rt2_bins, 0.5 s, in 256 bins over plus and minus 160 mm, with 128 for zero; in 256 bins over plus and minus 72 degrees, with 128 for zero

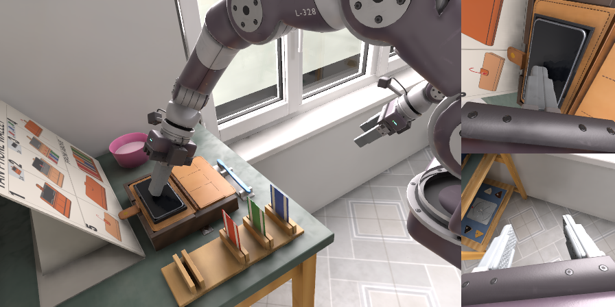R 461 -158 -9, 62 33 -71, 48 -88 1, 69. L 533 429 67, 0 57 -82, -1 -82 -57, 0. Base. Camera -34 528 499, 74 -38 -56, -53 -84 -12

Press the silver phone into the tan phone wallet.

0 128 128 128 128 128 128 66 128 128 120 128 127 128 254 128 128 128
